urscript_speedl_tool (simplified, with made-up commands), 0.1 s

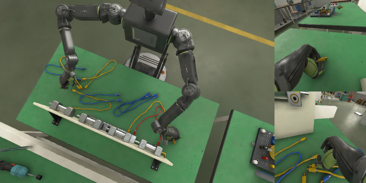R -465 1199 322, 19 90 -39, -91 1 -41, 14, tips 17 27 106, 17 68 107, 6 43 74, -10 41 66, -21 39 59. L 250 1264 -38, 12 86 -49, -97 0 -23, 0, tips 18 -35 105, 19 -58 107, 6 -44 69, -10 -41 61, -21 -40 55. Base. Camera 2110, 0 97 24, 100 0 0

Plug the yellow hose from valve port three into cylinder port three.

right: speedl(in_tool([0.000, 0.000, 0.000, 0.00, 0.00, 0.00]), a=5)
right: rq_move(218)
right: set_thumb([0.000, 0.000, 0.000])
right: set_index([0.000, 0.000, 0.000])
right: set_middle([0.000, 0.000, 0.000])
right: set_ring([0.000, 0.000, 0.000])
right: set_little([0.000, 0.000, 0.000])
left: speedl(in_tool([0.000, 0.000, 0.000, 0.00, 0.00, 0.00]), a=5)
left: rq_move(254)
left: set_thumb([0.000, 0.000, 0.000])
left: set_index([0.000, 0.000, 0.000])
left: set_middle([0.000, 0.000, -0.012])
left: set_ring([0.000, 0.000, -0.011])
left: set_little([-0.005, 0.001, -0.016])
set_base([0.000, 0.000, 0.00])
